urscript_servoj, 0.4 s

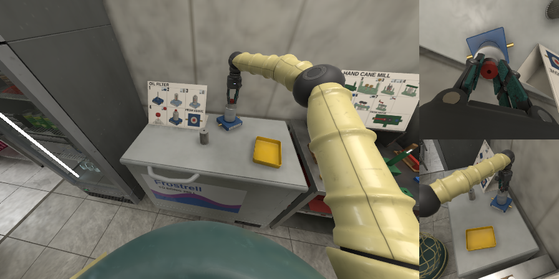R joints 107 -2 56 43 -53 -81 -156, 974 83 199, 0 0 -100, -22 98 0, 30. Torso joints 665. Camera 130 20 657, 69 17 -70, 24 -97 0
servoj([1.8688, -0.0265, 0.9731, 0.7576, -0.9246, -1.4080, -2.7277])
rq_move(186)
set_torso([0.665])

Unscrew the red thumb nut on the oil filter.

servoj([1.8689, -0.0288, 0.9687, 0.7546, -0.9199, -1.4075, -2.7099])
rq_move(149)
